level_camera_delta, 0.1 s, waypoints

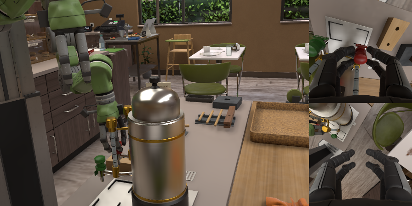R -167 130 640, 5 100 1, 27 -1 -96, 26, tips 18 -21 147, 18 21 147, -18 21 147, -18 -21 147. L -146 426 940, 13 99 0, 14 -2 99, 27, tips 18 22 147, 18 -21 146, -18 -22 147, -18 22 147. Base. Camera 1331, -1 29 96, 100 5 0

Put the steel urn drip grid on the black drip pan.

R500500500500500500499i500500500m500500500r500500500 L498475514499500499499t500500500i500499500m500500500r500499500 B500500500
